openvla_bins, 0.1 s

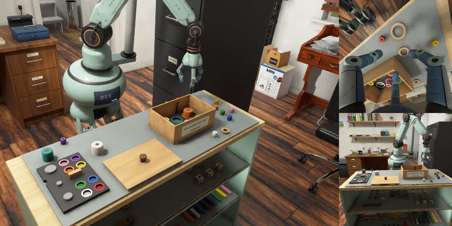R 100 -151 1358, -6 86 51, 91 25 -32, 66, tips 0 -41 147, 36 20 147, -36 21 146. Base. Camera 1506, 6 -85 -52

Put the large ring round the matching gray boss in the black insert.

128 133 143 128 122 124 119 128 128 128 128 128 128 128 128 128 128 128 128
